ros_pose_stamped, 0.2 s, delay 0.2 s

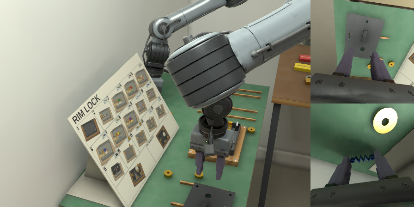R 572 -141 35, 18 15 -97, -64 77 0, 53. L 257 266 132, 0 0 -100, 100 -7 0, 40. Base. Camera 124 1078 826, 27 -81 -52, -95 -31 -2
right_pose: {position: {x: 0.5719, y: -0.1408, z: 0.0349}, orientation: {x: -0.339, y: 0.934, z: 0.038, w: 0.109}}
right_gripper: {position: 0.0528}
left_pose: {position: {x: 0.2570, y: 0.2657, z: 0.1324}, orientation: {x: 0.732, y: 0.681, z: 0.000, w: 0.003}}
left_gripper: {position: 0.0399}
base: {forward: 0.0000, left: 0.0000, turn_left: 0.000}

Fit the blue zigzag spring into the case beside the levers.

right_pose: {position: {x: 0.4809, y: -0.1494, z: 0.0463}, orientation: {x: -0.338, y: 0.934, z: 0.041, w: 0.111}}
right_gripper: {position: 0.0428}
left_pose: {position: {x: 0.2568, y: 0.2655, z: 0.1324}, orientation: {x: 0.732, y: 0.682, z: 0.000, w: 0.003}}
base: {forward: 0.0000, left: 0.0001, turn_left: 0.000}
